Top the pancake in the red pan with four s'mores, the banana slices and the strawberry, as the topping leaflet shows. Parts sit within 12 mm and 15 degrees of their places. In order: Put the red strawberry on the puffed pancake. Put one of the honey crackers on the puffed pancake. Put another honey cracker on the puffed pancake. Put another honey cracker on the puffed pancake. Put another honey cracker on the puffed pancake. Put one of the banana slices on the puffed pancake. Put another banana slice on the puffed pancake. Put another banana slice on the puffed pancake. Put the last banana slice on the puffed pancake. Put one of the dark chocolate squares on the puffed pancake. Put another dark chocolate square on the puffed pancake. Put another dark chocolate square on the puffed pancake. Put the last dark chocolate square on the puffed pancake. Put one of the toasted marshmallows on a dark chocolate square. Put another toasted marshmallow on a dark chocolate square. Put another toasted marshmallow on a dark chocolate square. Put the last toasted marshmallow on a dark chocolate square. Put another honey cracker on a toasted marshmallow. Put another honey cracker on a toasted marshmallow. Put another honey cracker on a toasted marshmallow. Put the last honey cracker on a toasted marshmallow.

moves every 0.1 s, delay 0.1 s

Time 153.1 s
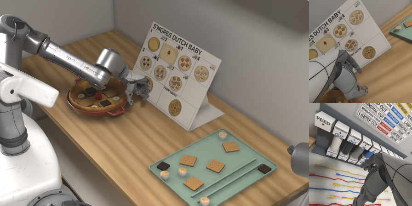C535 R611729463500600500597500524104t509490633i525612635m507613635r489613631e541700385 L485763635500600500421500439025t514478634i516420636m507453580r489457571e377682621

L547499468500499500500e552508505
L546499467t500501500i500499499
L546499467501499500500
L545499467i500499500
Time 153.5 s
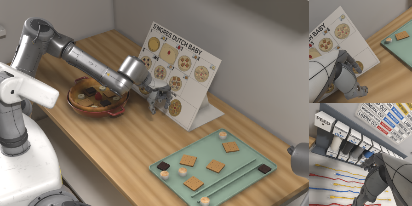C535 R611729463500600500597500524104t509490633i525612635m507613635r489613631e541700385 L506763622499600500421499438025t514478634i516420635m507453580r489457571e398686623

L546499468500499499500
L546499468500498499500e555509489
L546499468e554508486
L545499468e553506482
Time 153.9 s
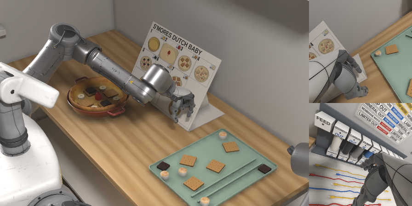C535 R611729463500600500597500524104t509490633i525612635m507613635r489613631e540700385 L526763608499600500423499436026t514479634i516419635m507453580r489457571e420691621

L545499468500499499500
L545499468
L546499468501499499500
L546499468501499499500e550506468
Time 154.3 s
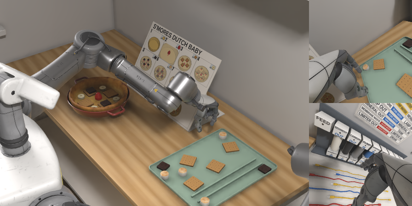C535 R611729463500600500597500524104t509490633i525612635m507613635r489613631e540700385 L547763595499600500424499435026t514479634i516419635m507453580r489457571e442693613

L545498468500499499500
L545498468500499499500
L545500469
L545502469501499499500
